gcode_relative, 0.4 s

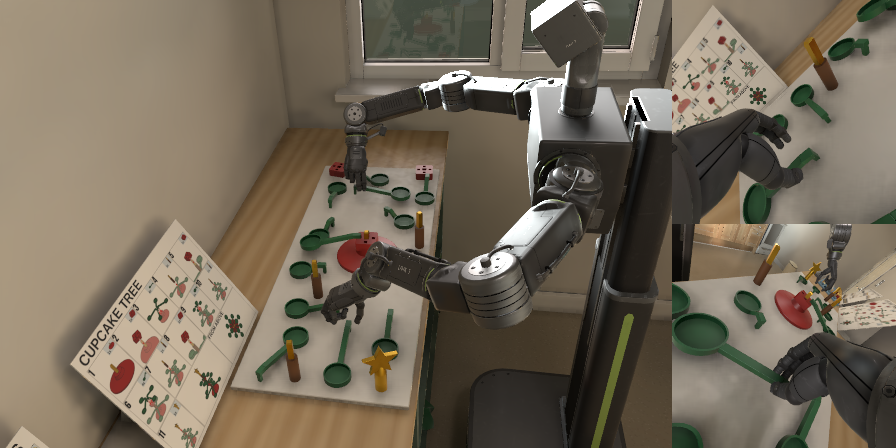R 566 -266 61, 0 0 -100, -12 99 0, 7, tips 13 28 104, 19 48 105, 6 48 105, -8 34 51, -18 33 46. L 502 289 70, 0 0 -100, -100 0 0, 36, tips 13 -15 104, 20 -64 106, 5 -64 106, -8 -33 55, -18 -33 50. Base. Camera 249 1221 991, 22 -79 -57, -97 -21 -8

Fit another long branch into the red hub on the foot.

T1 G91 G1 X-30.7 Y84.0 Z54.5 A0.0 B1.6 C-1.9 S0.0
T1 M100 (ring) 0.1 0.4 -2.8
T1 M100 (little) -0.2 0.0 -1.1
T2 G91 G1 X0.0 Y0.0 Z0.0 A0.0 B0.0 C0.0 S36.7
